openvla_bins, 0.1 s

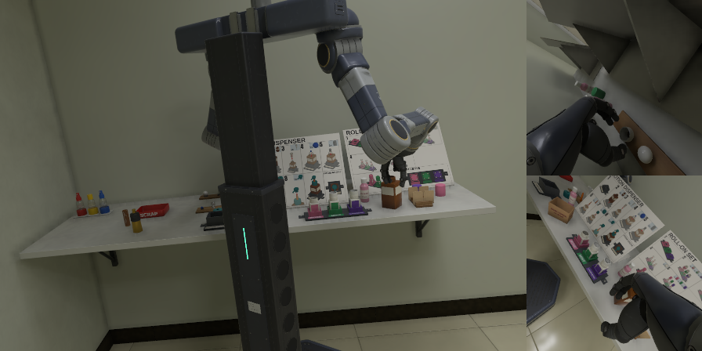R 442 20 1349, 11 96 24, -42 -17 89, 49, tips 15 15 124, 24 79 126, 7 79 125, -10 40 66, -22 39 59. L 26 19 1894, 15 91 39, -94 1 34, 42, tips 15 -18 124, 24 -75 125, 6 -75 125, -10 -40 66, -22 -39 60. Base. Camera 532, -12 -96 -24

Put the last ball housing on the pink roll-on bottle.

128 128 128 128 128 128 131 128 128 128 128 128 128 128 128 128 128 128 128 128 128 128 129 134 129 129 128 127 112 128 128 128 128 128 128 128 128 128 128 128 128 128 128 128 128 128 128
